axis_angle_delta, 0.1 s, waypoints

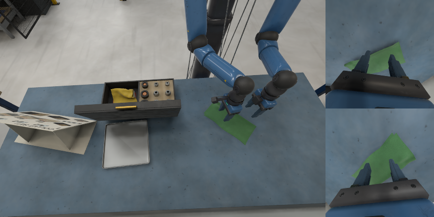R 488 -7 81, 7 -2 -100, -97 -24 -7, 53. L 465 138 82, 11 -11 -99, 97 24 8, 53. Base. Camera 824 -289 788, -46 -5 -89, -3 100 -4

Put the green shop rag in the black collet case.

right position: 1.1 0.5 -0.4; rotation: 0.06 0.17 0.98 8.6; gripper: 5.7
left position: -0.4 -1.2 -0.4; rotation: -0.06 0.12 0.99 8.6; gripper: 5.7
base: 0.0 0.0 0.0
